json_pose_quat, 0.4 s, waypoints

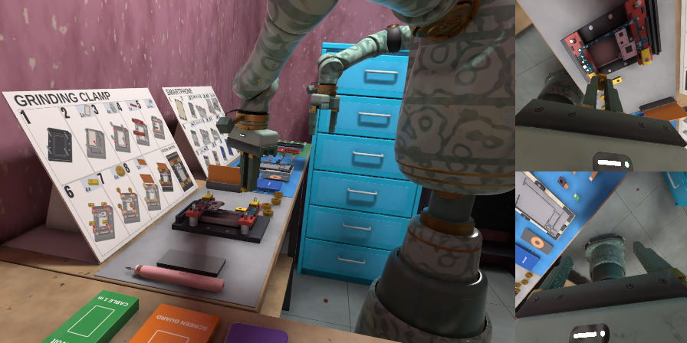R 446 -44 149, 0 0 -100, 0 -100 0, 110. L 281 464 89, 1 0 -100, 100 -10 1, 13. Base. Camera -208 950 310, 67 -70 -27, -71 -70 7
{"right": {"position": [0.446, -0.044, 0.149], "rotation": [0.000, -1.000, 0.000, 0.001], "gripper": 0.110}, "left": {"position": [0.281, 0.464, 0.089], "rotation": [0.004, 0.741, 0.672, 0.003], "gripper": 0.013}, "base": [0.000, 0.000, 0.000]}

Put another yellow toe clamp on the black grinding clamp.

{"left": {"position": [0.234, 0.510, 0.093], "rotation": [0.001, 0.527, 0.850, 0.000], "gripper": 0.008}}
